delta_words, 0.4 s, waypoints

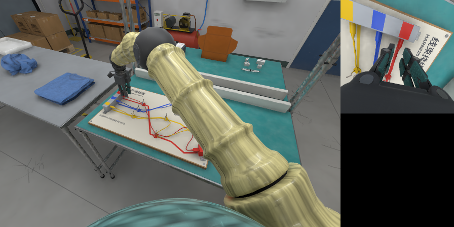R -290 596 781, -3 100 3, 38 -2 93, 24. Camera 660, 0 71 70, 100 0 0

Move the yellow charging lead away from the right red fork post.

R right 50 up 40 near 50 tipaway 9 ccw 12 tipleft 4
